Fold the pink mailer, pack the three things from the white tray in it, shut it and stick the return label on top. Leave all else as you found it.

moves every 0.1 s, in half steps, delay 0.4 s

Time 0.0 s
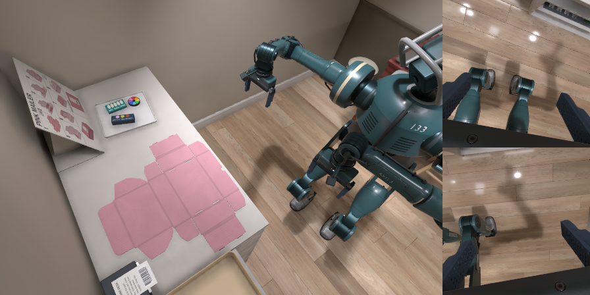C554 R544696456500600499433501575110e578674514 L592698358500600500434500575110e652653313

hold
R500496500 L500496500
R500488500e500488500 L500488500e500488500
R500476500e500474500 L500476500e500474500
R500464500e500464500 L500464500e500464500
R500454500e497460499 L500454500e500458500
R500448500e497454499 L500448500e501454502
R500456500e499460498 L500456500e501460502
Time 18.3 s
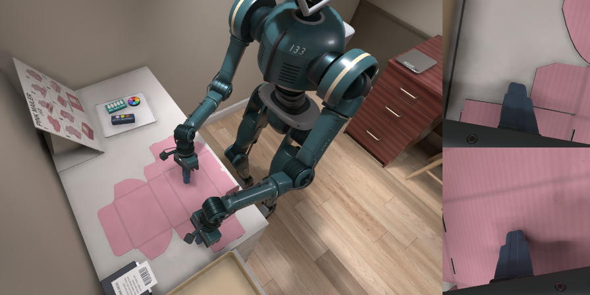C554 R473738377502589455441537571000e505697469 L487741320478596485445500584000e567686360

hold
L491504510500498500500
L486504519500496500500
L486504519
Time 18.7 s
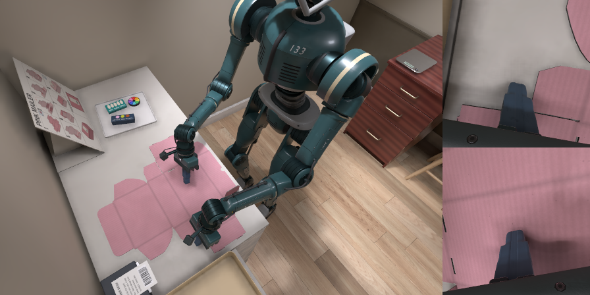C554 R473738377502589455441537571000e505697469 L487742320477596484445500583000e566686360

L491502510
L494494502
L495484504
L492472507
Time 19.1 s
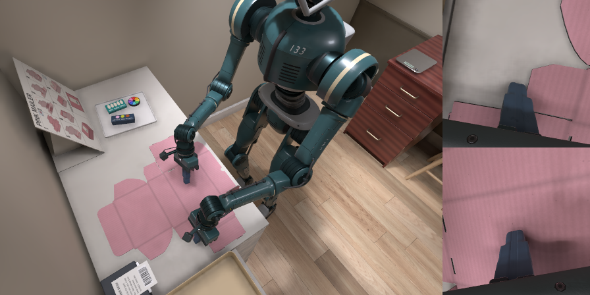C554 R473738377502589455441537571000e505697469 L485742323477596484443501582000e566686361

L488462513
L481456523
L474456532
L466470544505502502500
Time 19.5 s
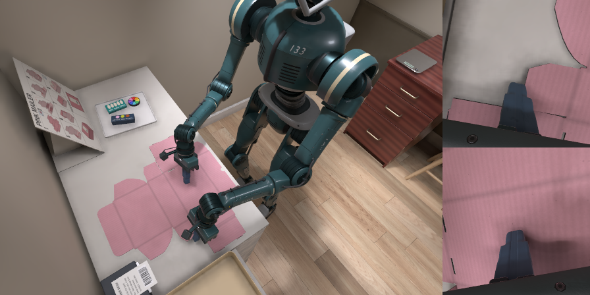C554 R473738377502589455441537572000e505697469 L485739323478596483443501582000e566686362

L461486552509504505500
L455508559514504507500
L456518556514504507500
L460528550512504508500
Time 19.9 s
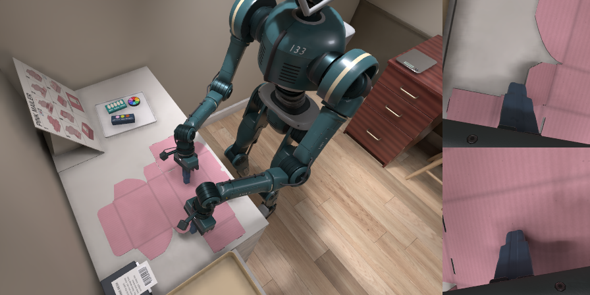C554 R473738377502589455441537572000e505697469 L482729328478596483443501582000e564685362

L467540541509504507500
L475550529506502504500
L483550517
L492534507
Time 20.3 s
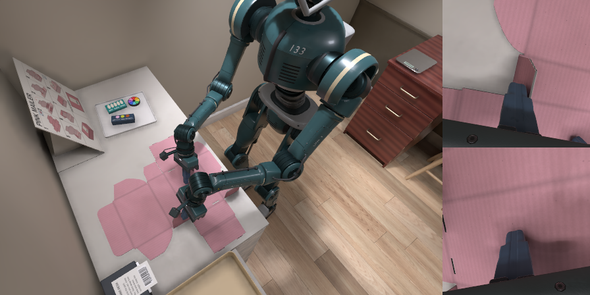C554 R473738377502589455441537572000e505697469 L473730340472596492445491583000e559686366

L499508498
L504470490497498497500
R503526501 L507444484493498494500
R501502502 L504452488494498496500
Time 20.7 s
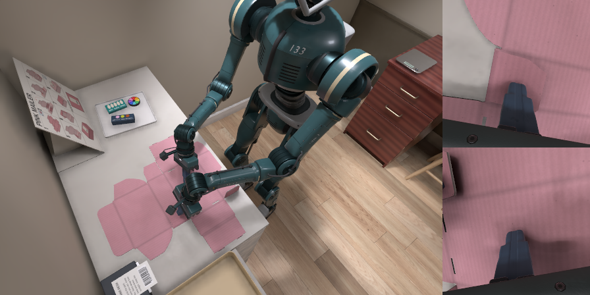C554 R473738377502589455441537571000e505697469 L469739346470595495447487584000e557686371

R498476512504502500500 L502478499499498498500
R495474553509504507500 L509502533510502503500
R490486601516504513500 L517514569520506507500
R490502627519504514500 L520522589525508509500
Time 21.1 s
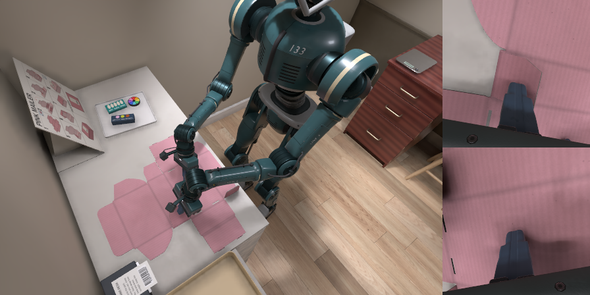C554 R473738377502589455441537572000e505697469 L470732344472596492446491583000e557686370

R489504629519504516500 L518524590525506509500
R490506631519506516500 L518524583523506510500
R489506629519506516500 L517524575521506509500
R490506627521504515500e504494597 L511528549515504505500
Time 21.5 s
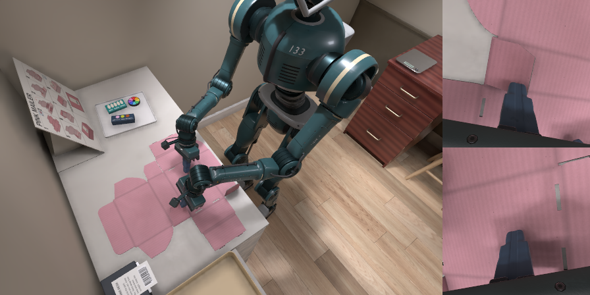C554 R472735391495593463441527576000e506700476 L473732353469595501448482583000e560689372

R491508618519504514500 L504534522
R494520578513502510500 L498540505503500501500
R498530533 L495542504
R499524509 L497534503
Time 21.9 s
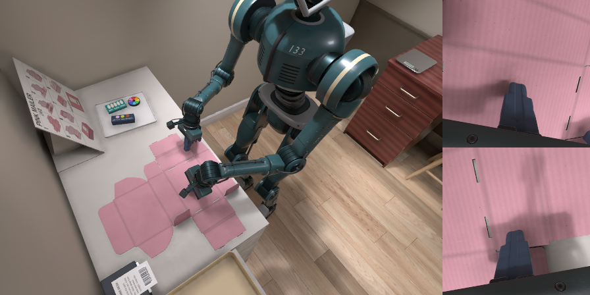C554 R470736418483596476442510581000e508702496 L477737371463591518453465581000e567696380

R498512501502500499500
hold
hold
R506502500502502499500
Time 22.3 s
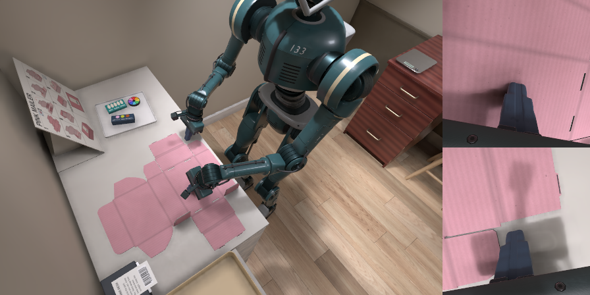C554 R469740432477596483442501582000e510700510 L476741372462590520454463580000e568696382

R514500499502504499500
R518500491
R512502482
R508504482
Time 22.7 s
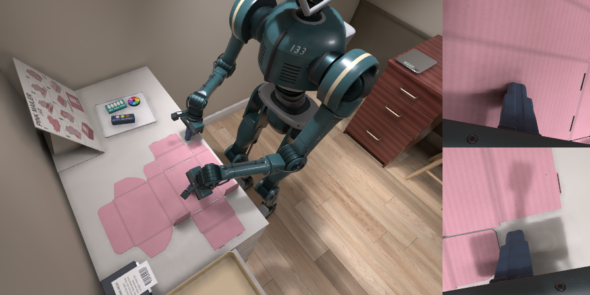C554 R469740432477596484443500582000e510700510 L476741372462590520454463580000e568696382

R503502490
R502494493
R503484490
R506470487
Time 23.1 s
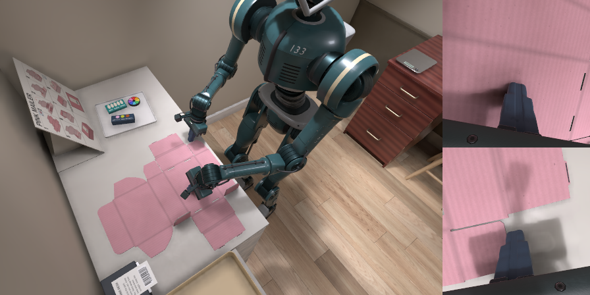C554 R473740430477596485444500583000e512701509 L476741372462590520454463580000e568696382

R508460482
R514454471
R521456461
R529466450494500496500
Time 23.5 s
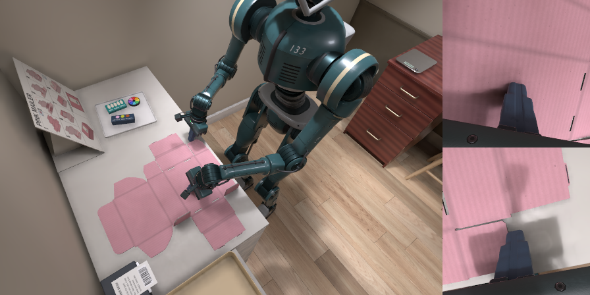C554 R473737430476596485444499583000e512701507 L476741372462590520454463580000e568696381

R535484441491498493500
R539506435488496492500
R536516438488496492500
R534528445488496492500
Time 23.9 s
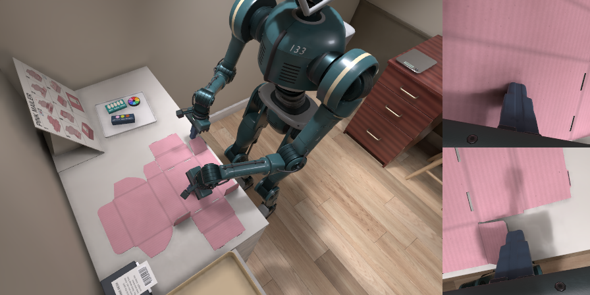C554 R477727425476596486444499583000e510702502 L476741372462590520454463581000e568696381

R529540454488496492500
R522548468
R512548480
R504532490
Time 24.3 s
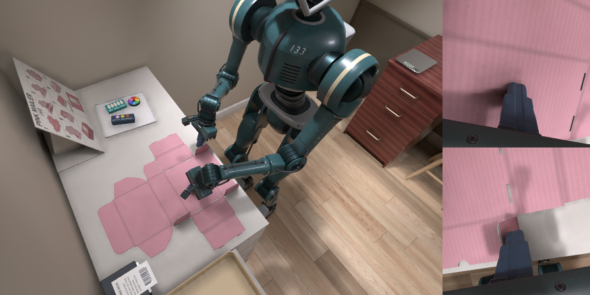C554 R485728412482596477442508581000e514703493 L476741372462590520454463580000e568696381

R499508498
R492466507505500502500
R485432517509502505500
R484422526510504509500e478496487
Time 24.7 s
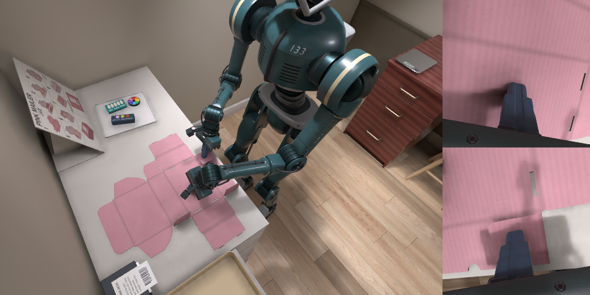C554 R489737406485595473442513580000e517704491 L476741372462590520454463580000e568696381

R491430536509506512530e481498501
R510454552501504519500
R526478561494502524500
R520492544494502517500
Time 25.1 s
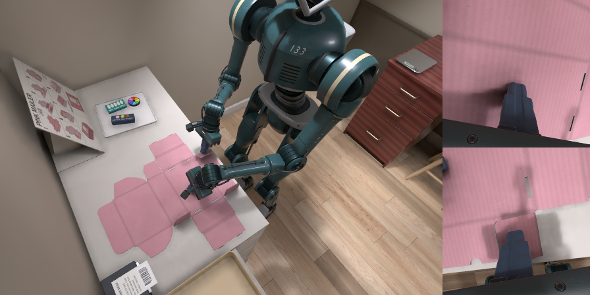C554 R488728409482595477442509581000e516703490 L476741372462590520454463580000e568696381

hold
R497502499 L499534503499500498500
R497504497502500499500
R497504499
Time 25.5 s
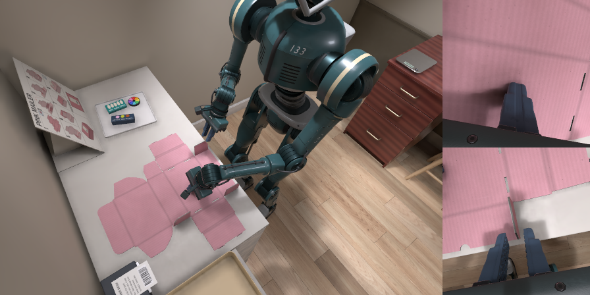C554 R492719420468592477444501583025e516703498 L476741372462590520454463580000e568696381

R497506497
R491522495
R484540491
R480550488
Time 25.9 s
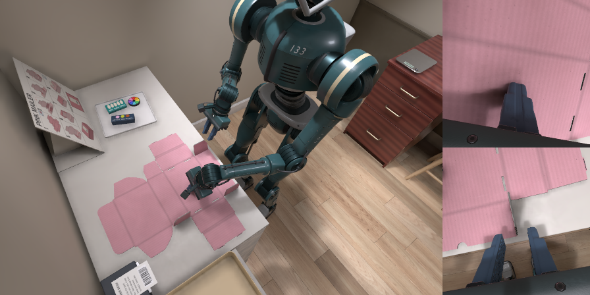C554 R492719421466591477444500583030e517703501 L476741372462590520454463581000e568696382

R480550488500500500470
R486532493
R492512497
hold
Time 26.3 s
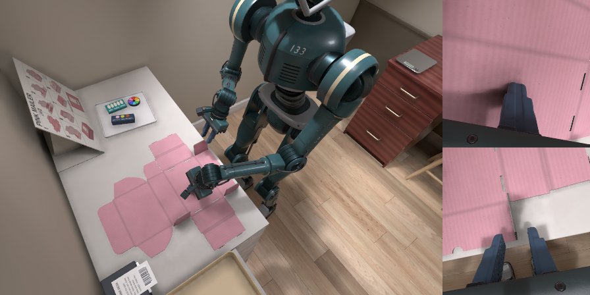C554 R490724420466591477444500583030e517703502 L476741372462590520454463581000e568696381

hold
R495504504
R494504502
R489496494507502495500
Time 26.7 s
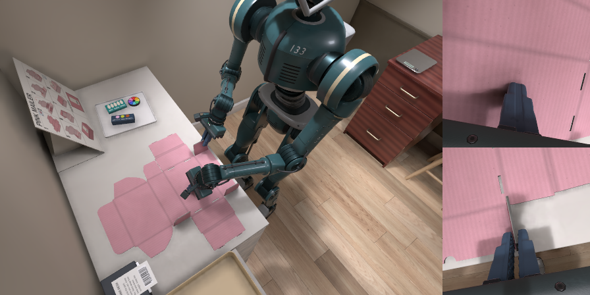C554 R488729418466591476444501583005e517703503 L476741372462590520454463581000e568696381

R483486483510502492500
R469480476509502490500
R460476469505502491500
R453478463503502492500
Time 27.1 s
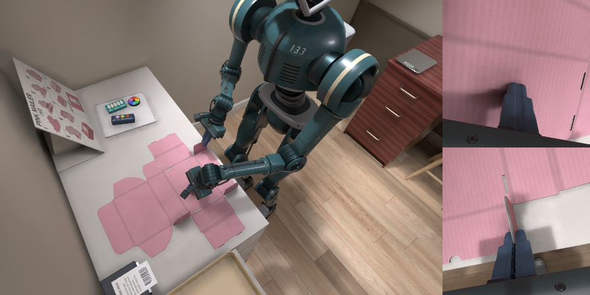C554 R488729418467591476444501583002e517703503 L476741372461590520454462581000e568696382

R449484458502504493500
R446496457500504494500 L509534505
R446508457500504494500
R450522460500504496500
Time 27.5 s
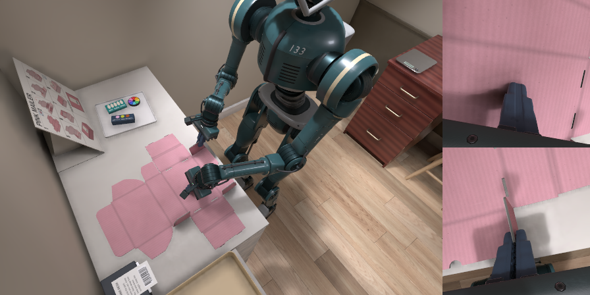C554 R483726415476596485443498582003e513703492 L475741372460590519454462581000e568696382

R454532465500504496500
R460540471501504497500
R468546474502504499500
R480542482501504502500
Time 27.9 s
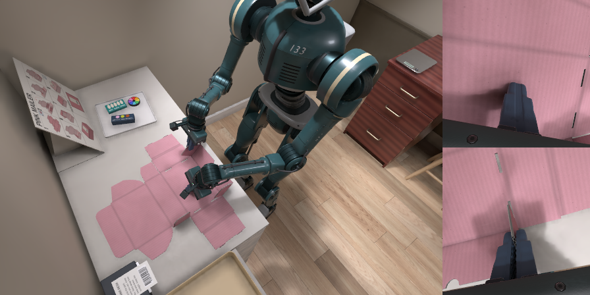C554 R473724408483598489443499582003e505700481 L475741372460590519454463581000e568696382

R495530493501504502523
hold
hold
hold
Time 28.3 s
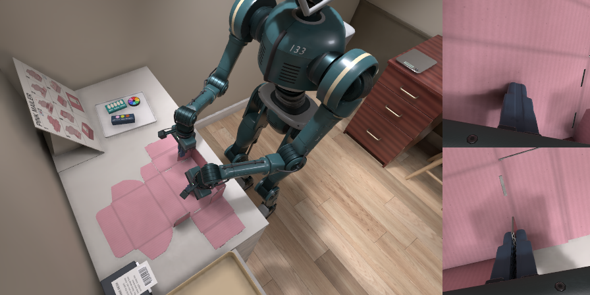C554 R465728403486599489443501582003e501698475 L475741372460590519454463581000e568696382

R497496499
R492456501499500503500
R483414505496500506474
R454438510494498507500
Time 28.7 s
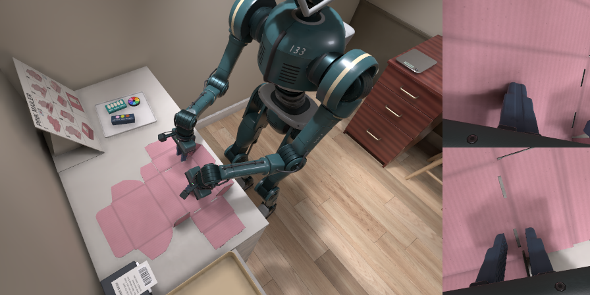C554 R466731402486598490444500583027e501698475 L475741372460590519454462581000e568696382

R425490511496498506500
R409528508498496505500
R406540503498496505500
R411548499497496503500
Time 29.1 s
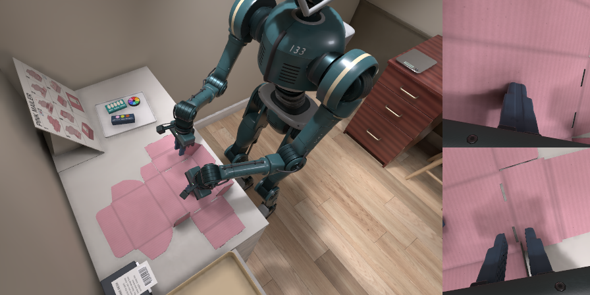C554 R463720403482598487444500583020e500697475 L475741372460590519454462581000e568696382

R417550496497498503500
R424556494
R434556492499498503500
R456552492
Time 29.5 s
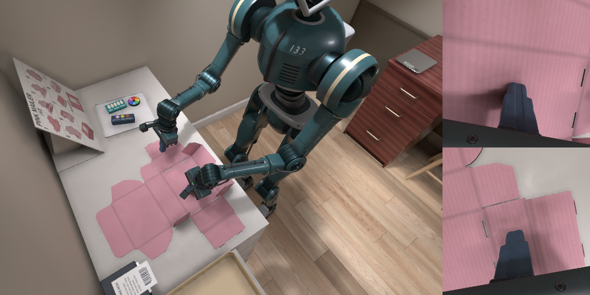C554 R445725405479597485442500581000e492694477 L475741372460590519454462581000e568696382

R478546494
R494530496
R497512499
hold
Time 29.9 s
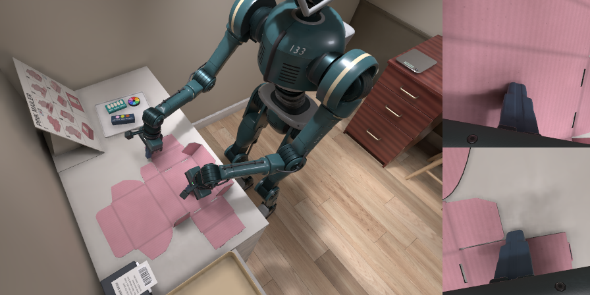C554 R430736404478596484441500581000e487690474 L475741372460590519454462581000e568696382

hold
R497494499
R497480499
R491484495500502500500
R488504492
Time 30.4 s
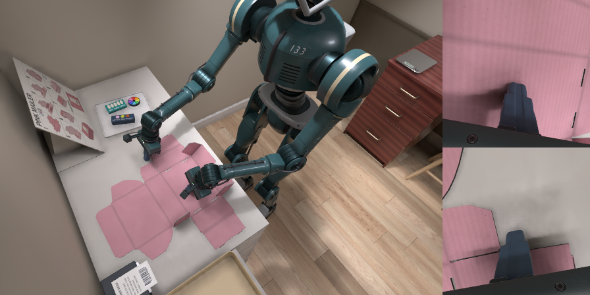C554 R428739403477596483441500581000e486690473 L475741372460590519454462581000e568696382

R490522491500502500500
R493528494
R497520497
hold
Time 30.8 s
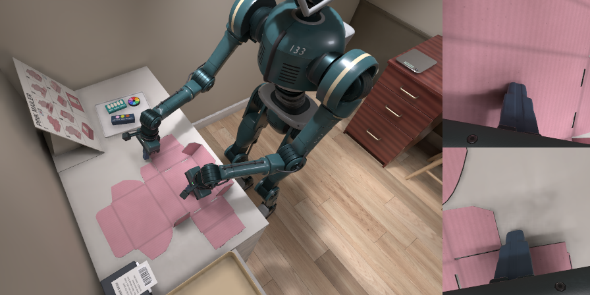C554 R428737403477596484441500581000e485689473 L475741372460590519454462581000e568696382

hold
R502508488
R508504477
R510502477
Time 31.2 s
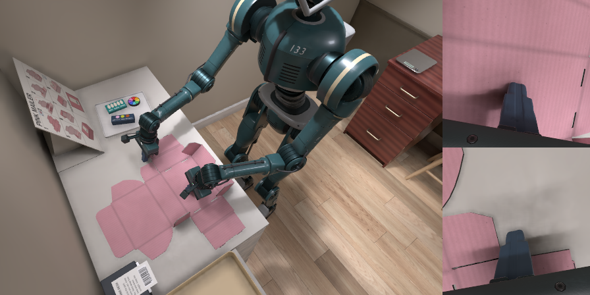C554 R427739402477596484442500581000e485688471 L475741372460590519454462581000e568696382

R509500484
R502494493
R500484494
R503470490
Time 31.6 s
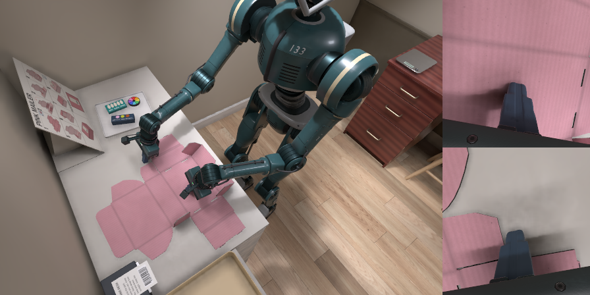C554 R428739400477596484442500581000e485688469 L475741372460590519454462581000e568696382

R507458484
R514454475
R520456464
R528468452495500498500
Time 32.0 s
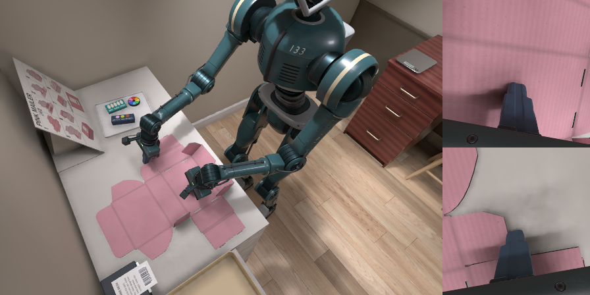C554 R428737399477596484442499581000e485688468 L475741372460590519454462581000e568696382

R534484444491498495500
R541506436490496491500
R544526433487496490500
R535534443488496492500
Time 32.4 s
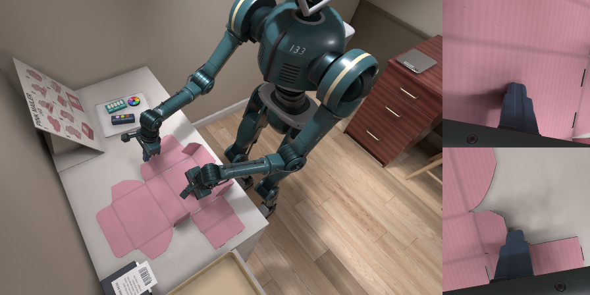C554 R432727395477596485442499582000e485686466 L475741372460590519454463581000e568696382

R530538456488496492500
R522548468
R515550479
R507532491
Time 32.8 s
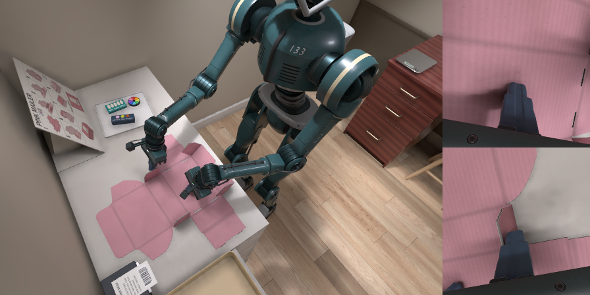C554 R440727382483596477440508580000e488685459 L475741372460590520454462581000e568696382

R499506498
R490466506503502503500
R482434514509504505500e481490506
R474426517510504509500
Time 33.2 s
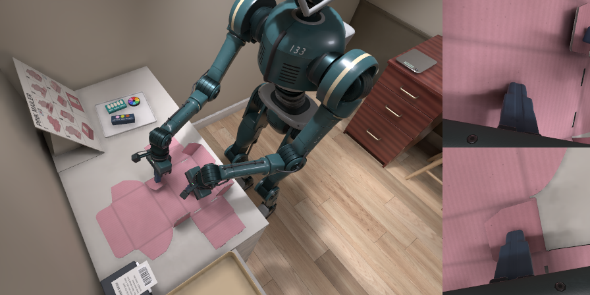C554 R445736376485595473440513579000e491685456 L475741372460590519454462581000e568696382

R469436519508504510530
R462454519505504513500
R460474518501502514500
R474492510502502510500
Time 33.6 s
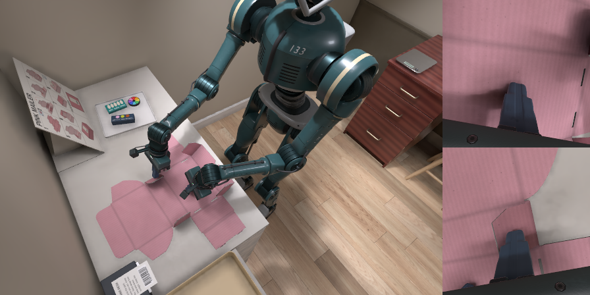C554 R442727378482596477441509580000e490685456 L475741372460590519454462581000e568696382

hold
R497502499500500500500
R497504499
hold
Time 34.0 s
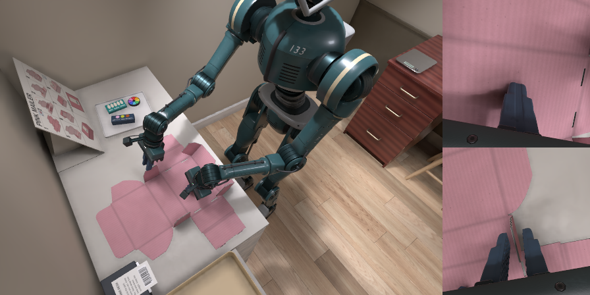C554 R435718382472594480442501582023e486683458 L475741372460590519454462581000e568696382

hold
hold
hold
hold
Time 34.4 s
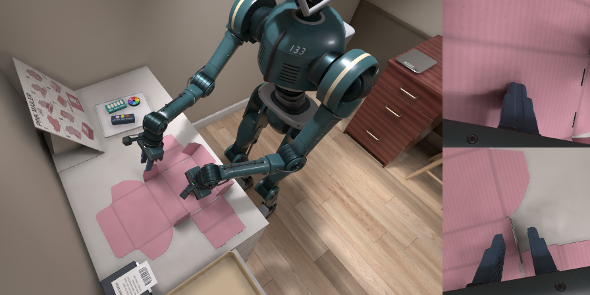C554 R435718383472594480442500582030e486683459 L475741372460590519454462581000e568696382

R497504497
hold
R497504497
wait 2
R493524494
R490546491500498500500
R489554489502496499500
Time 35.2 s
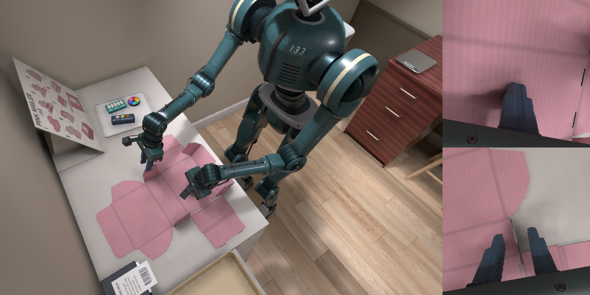C554 R435718382472594480442500582030e485683458 L475741372460590519454462581000e568696382

R491548488500496500470
R494530491
hold
hold
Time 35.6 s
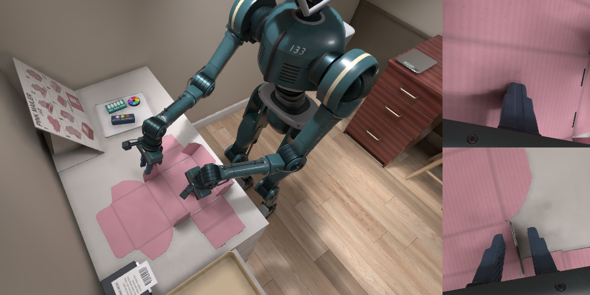C554 R433724381472594480442500581030e486683458 L475741372460590519454462581000e568696382

hold
hold
R491502506
R503492507
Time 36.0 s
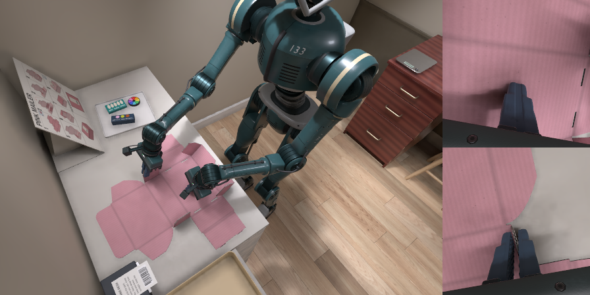C554 R433729379473594479440501580005e486682456 L475741372460590520454462581000e568696382

R515482511502500506500
R528474517500498504500
R537472522500498500500
R543476526
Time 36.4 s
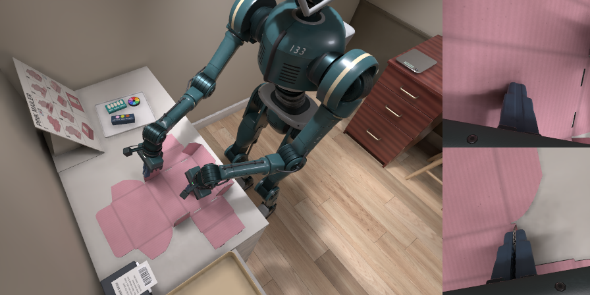C554 R434729379473594478440502580002e486682456 L475741372460590520455462581000e568696382

R550482528501496497500
R552492529
R555504530
R555518530
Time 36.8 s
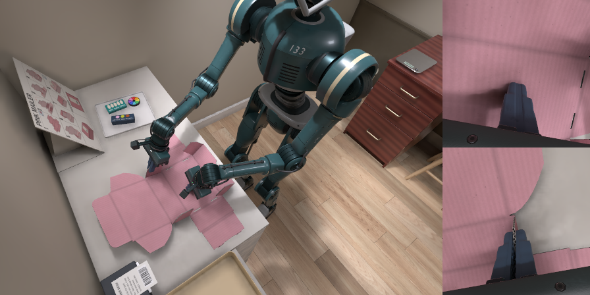C554 R439726384468592477442500581003e490688462 L475741373461590521455462581000e568696382

R552530529
R550546529
R546556525
R533550517
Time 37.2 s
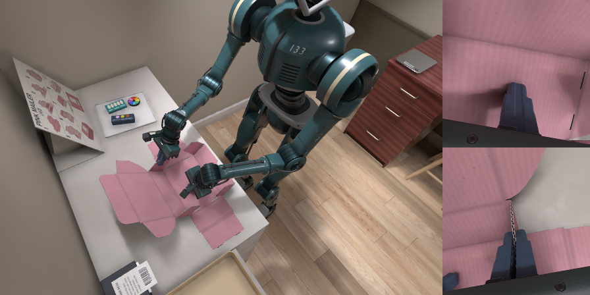C554 R447724390466591476442500582003e494693470 L475741373461590521455462580000e568696382

L505526496
L502486493498500494500
R505522496 L501444491496504495540
L508426493486518497540
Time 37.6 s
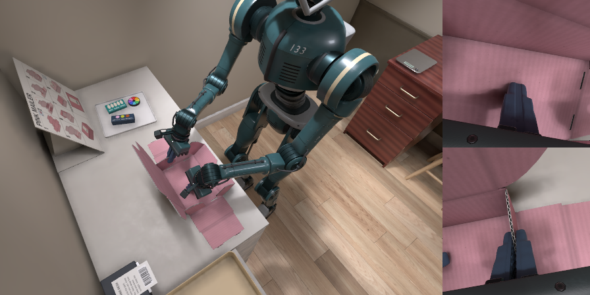C554 R455728396466591475442501582003e500697477 L475741373461590521455462581000e568696382

L524438495477534496540
L533456496473542496540e514492460
L532460494473546496540
L535464495473546496540
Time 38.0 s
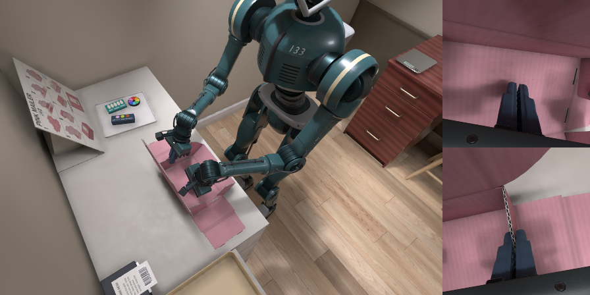C554 R456730395468591476441501581002e501698477 L476734372463591519456465583007e567696381

L535468495473546496540
L536472494471546497500
L538474492473546496500
L541480490473546496500
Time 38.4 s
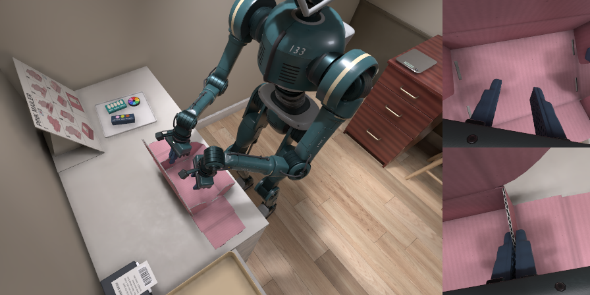C554 R456730395468591475441501581002e501698477 L483723371470595511484484597043e570694373

L541484490473546496500
L543490489473546496500
L542492487473546496500
L544496487473546496500
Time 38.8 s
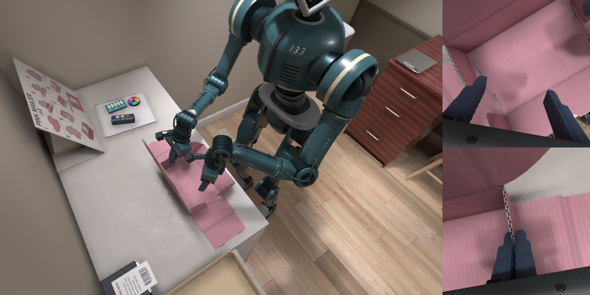C554 R456730395468591475441501581002e501698477 L491717370474596500518505598078e574692366

L546498486471546497500
L547502488473546496500
L543502489474542495500
L527502492483526496500
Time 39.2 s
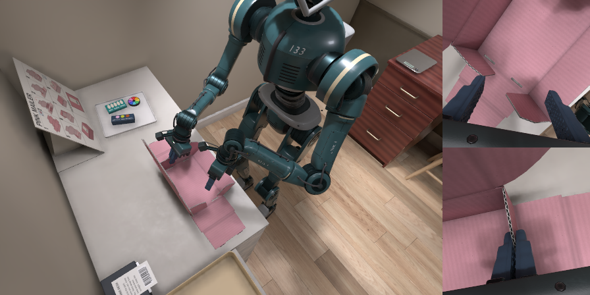C554 R456730395468591475441501581002e501698477 L500714368473596488550524583078e581689358

hold
hold
hold
hold
